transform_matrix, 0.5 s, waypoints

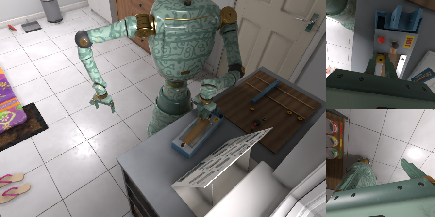R 102 -523 682, 0 0 -100, -56 -83 0, 110. L 455 3 878, 0 0 -100, 88 48 0, 23. Base. Camera 1175 -427 1798, -65 19 -73, 24 97 3
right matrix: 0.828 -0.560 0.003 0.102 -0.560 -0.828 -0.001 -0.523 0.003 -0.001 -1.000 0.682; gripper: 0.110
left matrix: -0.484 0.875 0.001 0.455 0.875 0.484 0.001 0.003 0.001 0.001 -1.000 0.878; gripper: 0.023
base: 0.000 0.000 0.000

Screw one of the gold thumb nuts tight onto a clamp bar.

right matrix: 0.828 -0.560 0.003 0.102 -0.560 -0.828 -0.001 -0.523 0.003 0.000 -1.000 0.682
left matrix: 0.126 0.992 0.011 0.456 0.992 -0.126 0.002 0.004 0.003 0.011 -1.000 0.878; gripper: 0.038
